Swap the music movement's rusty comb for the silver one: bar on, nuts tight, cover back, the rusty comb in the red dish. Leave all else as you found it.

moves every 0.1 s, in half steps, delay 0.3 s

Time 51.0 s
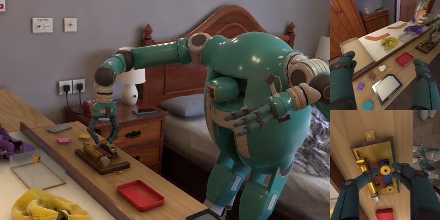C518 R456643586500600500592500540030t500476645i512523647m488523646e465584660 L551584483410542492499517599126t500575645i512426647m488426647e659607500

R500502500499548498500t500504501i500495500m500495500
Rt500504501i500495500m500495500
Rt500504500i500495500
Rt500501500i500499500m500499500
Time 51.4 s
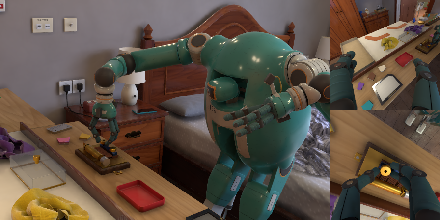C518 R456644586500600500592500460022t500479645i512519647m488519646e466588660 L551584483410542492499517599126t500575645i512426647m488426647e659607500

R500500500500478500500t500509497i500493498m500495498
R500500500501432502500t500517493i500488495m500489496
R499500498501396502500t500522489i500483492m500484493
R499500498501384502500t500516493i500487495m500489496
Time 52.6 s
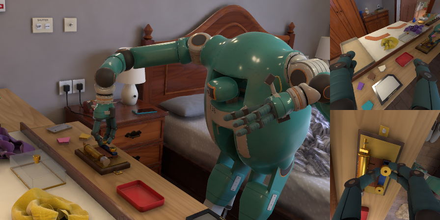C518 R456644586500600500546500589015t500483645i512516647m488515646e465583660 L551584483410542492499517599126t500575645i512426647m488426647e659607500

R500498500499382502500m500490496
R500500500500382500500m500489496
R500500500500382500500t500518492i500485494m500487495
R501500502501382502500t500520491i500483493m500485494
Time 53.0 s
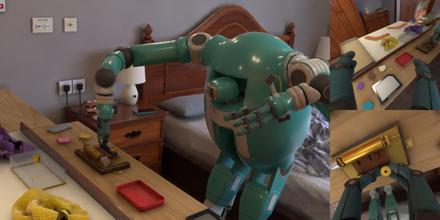C518 R457644585500600500459500591015t500483645i512516647m488515646e464580660 L551584483410542492499517599126t500575645i512426647m488426647e659607500

R501500502499382502500
R500500500500382500500
R500498500501382502500
R500496500501382502500
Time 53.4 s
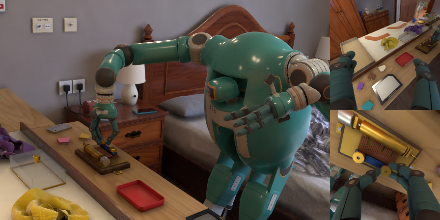C518 R457644586500600500403500525015t500483645i512516647m488515646e464578660 L551584483410542492499517599126t500575645i512426647m488426647e659607500

R498494501500382500500
R498496501500382500500
R500498500500404500500
R500498500500452500500
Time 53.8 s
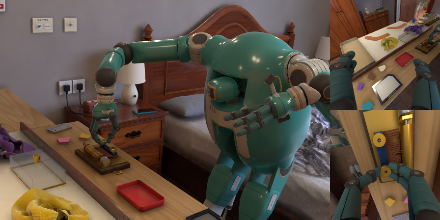C518 R457643586500600500420500440015t500484645i512516646m488515646e463576660 L551584483410542492499517599126t500575645i512426647m488426647e659607500

Rt500518492i500485494m500487495
Rt500513495i500488496m500490497
R500500500500500500500i500488495
hold
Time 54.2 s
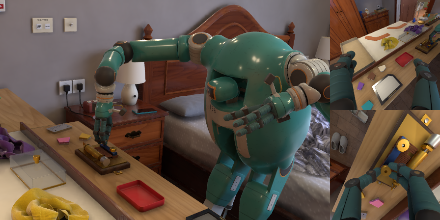C518 R457643586500600500473500404015t500484645i512516646m488515646e463575660 L551584483410542492499517599126t500575645i512426647m488426647e659607500

Rm500490496
R500494500500502500500
R500482500500506500500
R498472507500522500500
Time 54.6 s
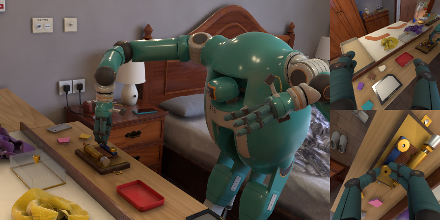C518 R457643586500600500474500403015t500483645i512516647m488515646e463575660 L551584483410542492499517599126t500575645i512426647m488426647e659607500

R495470520500554500500
R490474534500580500500e503476532
R485484545499594498500t500515494m500490496
R483490550499600498500t500517492i500486494m500488495
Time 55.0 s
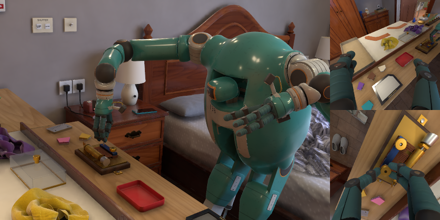C518 R456639587500600500466500406015t500483645i512516646m488515646e463573661 L551584483410542492499517599126t500575645i512426647m488426647e659607500

R483496552499602498500t500519491i500484493m500486494
R483500552500602500500t500520491
R483506552502602499500
R486510547499602498500
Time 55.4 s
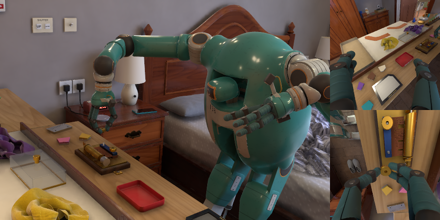C518 R453635596500600500415500448015t500483645i512516646m488515646e464569670 L551584483410542492499517599126t500575645i512426647m488426647e659607501

R488516541499602498500
R489526534500602500500
R490536525500602500500
R494544516499600498500e504510507
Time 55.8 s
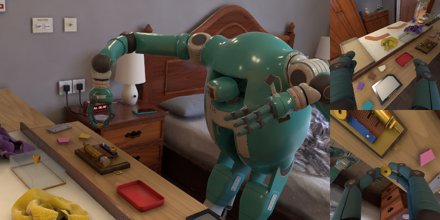C518 R450636607500600500403500523014t500483645i512516646m488515646e467567679 L551584483410542492499517599126t500575645i512426647m488426647e659607501

R497550511500594500500
R498548507500580500500
R499544504499562498500
R497534503500542500500t500518492i500485494m500487495
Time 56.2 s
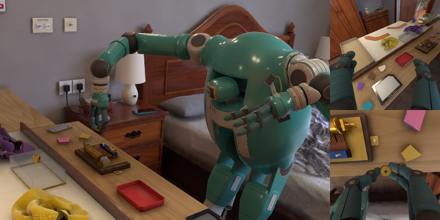C518 R448644613500600500447501585014t500483645i512516646m488515646e469569683 L551583483410542492499517599126t500575645i512426647m488426647e659607501

R499526502500520500500t500513495i500488496m500491497
R500518500500506500500
hold
Rm500490496
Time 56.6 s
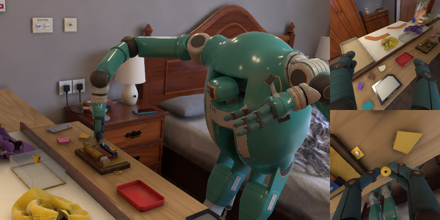C518 R447653614500600500492500600015t500483645i512516646m488515646e469573683 L551584483410542492499517599126t500575645i512426647m488426647e659607501

hold
Rt500516493i500486494m500489495
Rt500509497i500492498m500494498
Rt500501500i500499500m500499500
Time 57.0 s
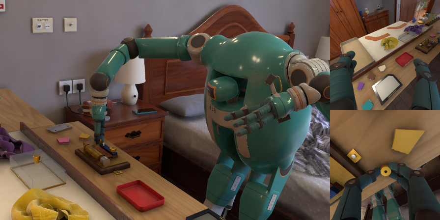C518 R447655614500600500495500600015t500483645i512516646m488515646e469574682 L551584483410542492499517599126t500575645i512426647m488426647e659607501

Rt500499500i500501500m500501500
Rt500498500i500503500m500503500
Rt500497500i500504500m500504500
R501502502t500494500i500507500m500507500
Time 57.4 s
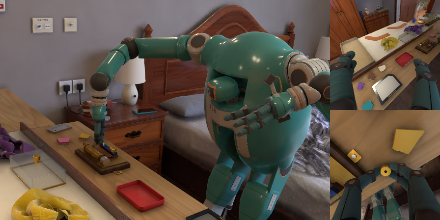C518 R447655614500600500495500600017t500482646i512516647m488516646e469574682 L551584483410542492499517599126t500575645i512426647m488426647e659607501

Rt500493500i500508500m500507500
Rt500493500i500508501m500508501
Rt500494500i500507501
Rt500498500m500505501
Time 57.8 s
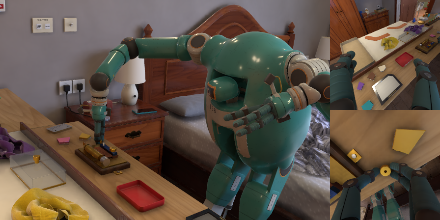C518 R447655614500600500495500600024t500478645i512520646m488520646e469574682 L551584483410542492499517599126t500575645i512426647m488426647e659607501

R500496500t500501500
R500482500
R501462498500516500500t500501500i500501500m500501500
R504440493500548500500i500498500m500499500
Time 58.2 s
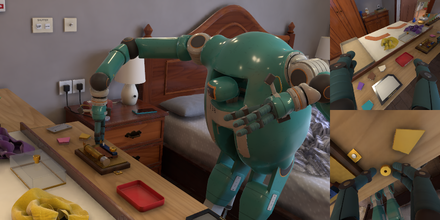C518 R447655614500600500495500600036t500472645i512525646m488525646e469574682 L551584483410542492499517599126t500575645i512426647m488426647e659607501

R506432484500576500500m500498500
R510440477499592498500
R515454465499602498500
R522468452499604498500e487498466
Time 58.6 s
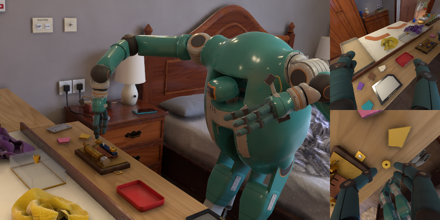C518 R448645613500600500519500598036t500474645i512527647m488527647e469571683 L551583483410542492499517599126t500575645i512426647m488426647e659607501

R525480446499604498500
R527488441499604498500
R530494436499604498500
R532498433499604498500
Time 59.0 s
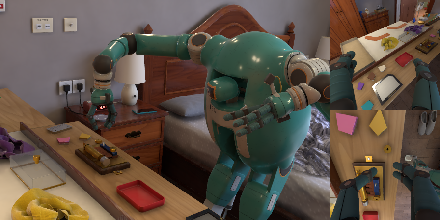C518 R452636604500600500582500558034t500474645i512525647m488525647e467569679 L551584483410542492499517599126t500575645i512426647m488426647e659607501

R532502433501604498500
R531502431501604498500
R530504434499602498500
R527506439500596500500
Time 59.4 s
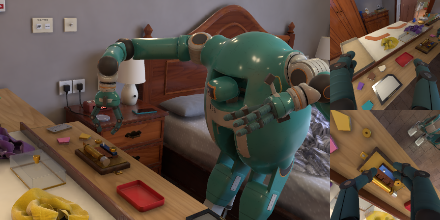C518 R459635590500600500599500483034t500474645i512525647m488525647e464573667 L551584483410542492499517599126t500575645i512426647m488426647e659607501

R522510452500582500500
R514514469500556500500
R507512486500532500500
R503506495500514500500
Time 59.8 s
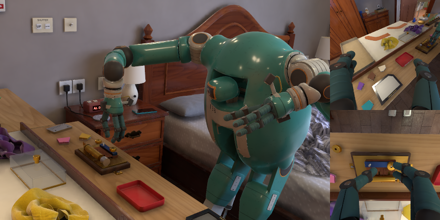C518 R465636576500600500561500421034t500474645i512525647m488525647e464579653 L551584483410542492499517599126t500575645i512426647m488426647e659607501

hold
hold
hold
hold
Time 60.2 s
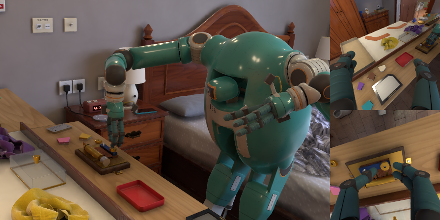C518 R466638573500600500543500410034t500474645i512525647m488525647e464581648 L551584483410542492499517599126t500575645i512426647m488426647e659607501

R499512502500508500500t500501500i500499500m500499500
R497522503500514500500
R499526502500510500500
R501524502
R500516500
hold
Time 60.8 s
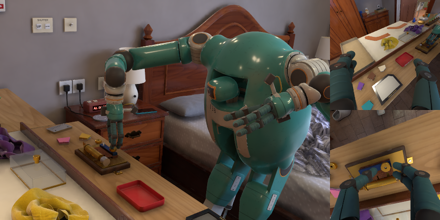C518 R466640574500600500538500407033t500474645i512525647m488525647e464583648 L551584483410542492499517599126t500575645i512426647m488426647e659607501

hold
Rt500504500i500495500m500495500
Rt500505500
Rt500505500i500494500m500495500
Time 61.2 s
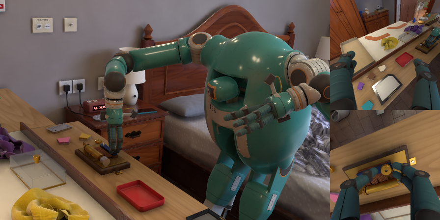C518 R466644574500600500537500407032t500475645i512525647m488524647e465584649 L551584483410542492499517599126t500575645i512426647m488426647e659607501

Rt500505500i500494500m500495500
Rt500505500i500494500m500495500
Rt500505500i500494500m500495500
Rt500501500i500498500m500499500
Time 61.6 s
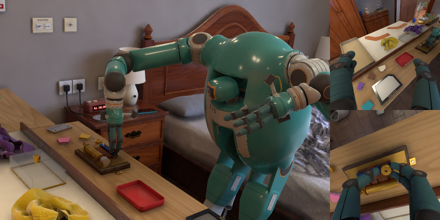C518 R466644574500600500537500407023t500480645i512519647m488520647e465584649 L551584483410542492499517599126t500575645i512426647m488426647e659607501

Rt500511495i500490496m500491496
Rt500523489i500482492m500482492
Rt500530483i500475488m500476489
hold
Rm500476489
hold
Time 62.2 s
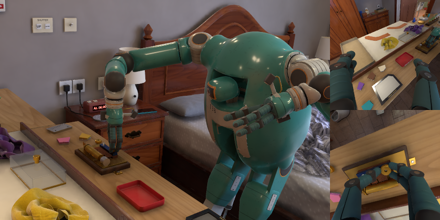C518 R466644574500600500537500407015t500483645i512516647m488516646e465584649 L551584483410542492499517599126t500575645i512426647m488426647e659607501

Ri500476488
hold
R500498500500492500500
R500498500498452501500
R499498498498408501500
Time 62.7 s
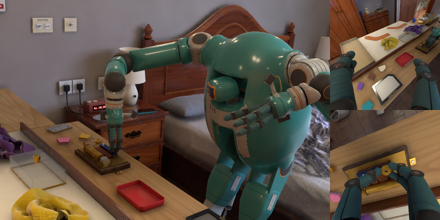C518 R466644574500600500537500407013t500485644i512515646m488516646e465584649 L551584483410542492499517599126t500575645i512426647m488426647e659607501

R499498498500386500500e493480498
R499498498500382500500
R501498498501382502500
R502498499501382502500
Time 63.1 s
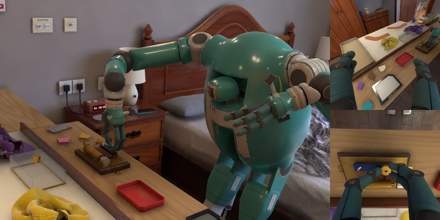C518 R466644574500600500575500434013t500485644i512515646m488516646e464583649 L551584483410542492499517599126t500575645i512426647m488426647e659607501

R502498499500382500500
R502500499500382500500
R502500499500382500500
R504498501500382500500
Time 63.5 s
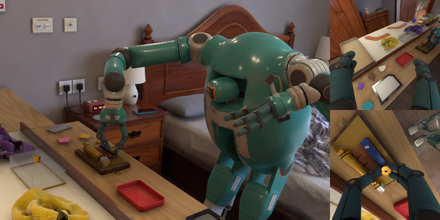C518 R466644573500600500599500517013t500485644i512515646m488515646e463580648 L551584483410542492499517599126t500575645i512426647m488426647e659607500

R502500501500382500500
R502500501501382502500
R503500503501382502500
R503500503500382500500
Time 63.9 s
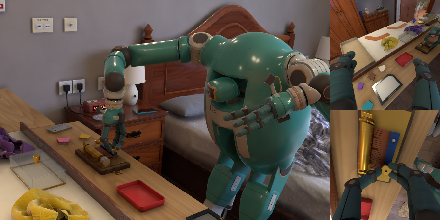C518 R466644573500600500548500588013t500485644i512515646m488515646e463578648 L551584483410542492499517599126t500575645i512426647m488426647e659607500

R502506501500382500500t500522488i500478490m500479490e499488498
R502506501502382501500
R502506501501382502500
R501506502501382502500
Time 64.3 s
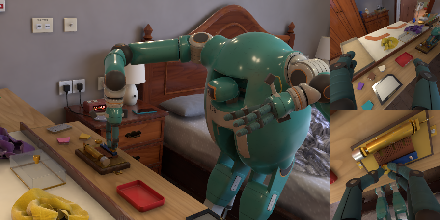C518 R466643573500600499462501592006t500490642i512513646m488514646e463576648 L551584483410542492499517599126t500575645i512426647m488426647e659607500

R501506502501382502500
R501506502502382501500
R501506502501382502500
R499506502501382502500
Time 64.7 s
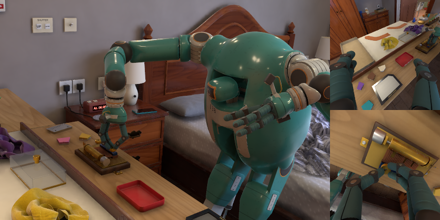C518 R467643573500600499408500538006t500490642i512514646m488514646e463573648 L551584483410542492499517599126t500575645i512426647m488426647e659607501

R499506502501382502500
R498506501501382502500t500521488
R498506501501382502500t500514493i500485493m500486493
R498506501501390502500t500498500i500499498m500499498
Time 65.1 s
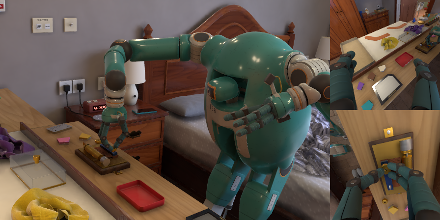C518 R467643574500600500418500442006t500490642i512513646m488514646e463572648 L551584483410542492499517599126t500575645i512426647m488426647e659607501

R500506500500432500500t500487503i500509500m500508500
R500506500500476500500t500485504i500511501m500510501
Rt500483504i500512501m500512502
R499506502t500486504i500506501m500506502
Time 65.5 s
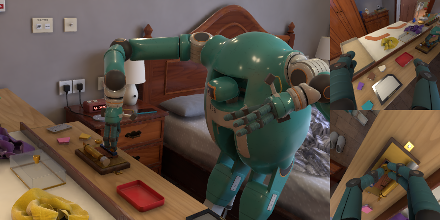C518 R466643574500600500486500401007t500489642i512513645m488513645e462571647 L551584483410542492499517599126t500575645i512426647m488426647e659607501

Rt500496501i500501501m500502501
Rt500501500i500499500
R500500500500528500500t500504499
R500498500500574500500e500496500
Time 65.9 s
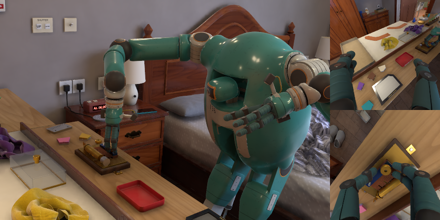C518 R466643574500600500491500400035t500472646i512524646m488524647e462571647 L551584483410542492499517599126t500575645i512426647m488426647e659607501

R502498499499606498500
R501496498499616498500
R500498500501618498500
R500498500502618499500
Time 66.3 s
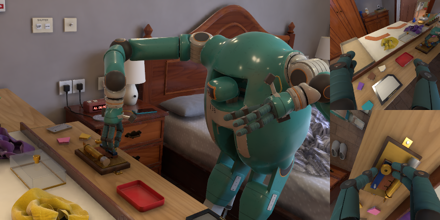C518 R466643574500600500456500410031t500475645i512523646m488524647e462571648 L551583483410542492499517599126t500575645i512426647m488426647e659607501

R500500500500618500500
R501500498499618498500
R499500498499618498500
R499502498500618500500e499502498
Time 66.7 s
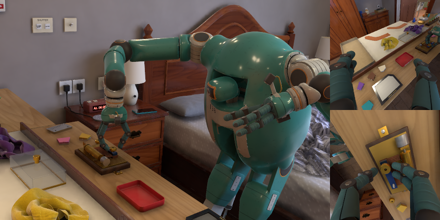C518 R466642574500600500405500467031t500475645i512523646m488524647e463572648 L551584483410542492499517599126t500575645i512426647m488426647e659607501

R500502500500618500500
R500500500499618498500
R498498499499618498500
R498500499501618498500
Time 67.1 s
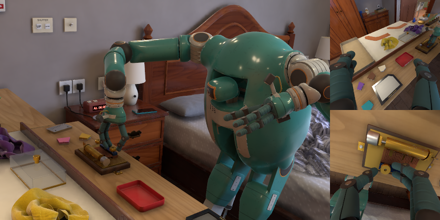C518 R466643573500600500422500563031t500475645i512523646m488524647e463574648 L551584483410542492499517599126t500575645i512426647m488426647e659607501

R500502500501618498500
R500500500500618500500
R499500502500616500500
R499500502499616498500
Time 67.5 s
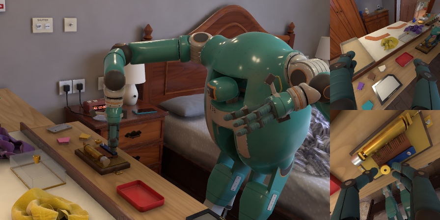C518 R466643573500600500501500600031t500475645i512523646m488524647e463575648 L551584483410542492499517599126t500575645i512426647m488426647e659607500

R498502501499618498500e500504500
R498500501501618498500
R500500500501618498500
R501502502500618500500
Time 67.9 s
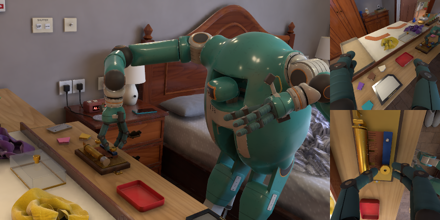C518 R466643573500600500578500563031t500475645i512523646m488524647e463578648 L551584483410542492499517599126t500575645i512426647m488426647e659607500

R501504502500618500500
R501502502499618498500
R501502502499618498500t500505500i500496500m500494499
R502504501501618498500
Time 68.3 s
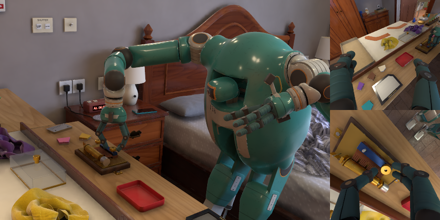C518 R466643574500600500598500478031t500475645i512523646m488524647e463579648 L551584483410542492499517599126t500575645i512426647m488426647e659607500

R502504499501592498500t500505500i500496500m500494500
R500502500500544500500t500505500i500496500m500495500
Rt500505500i500496500m500496500
Rt500505500i500496500m500499500
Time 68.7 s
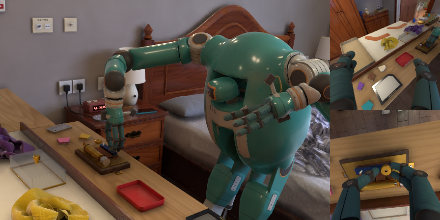C518 R466643574500600500546500411023t500479645i512520646m488519646e464583649 L551584483410542492499517599126t500575645i512426647m488426647e659607500

Rt500499500i500495500
R500500500500474500500t500508497i500495498m500493498
R499500498500426500500t500515493i500489496m500486495
R498500499501394502500t500517493
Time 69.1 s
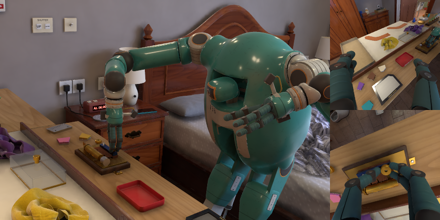C518 R466643574500600500536500407018t500482646i512517647m488518647e464583649 L551584483410542492499517599126t500575645i512426647m488426647e659607500

R498500499501384502500i500490496e496480499
R499500498500382500500i500489496
R499500498500382500500t500516493m500487495
R501498498499382502500t500517493i500488496m500486495
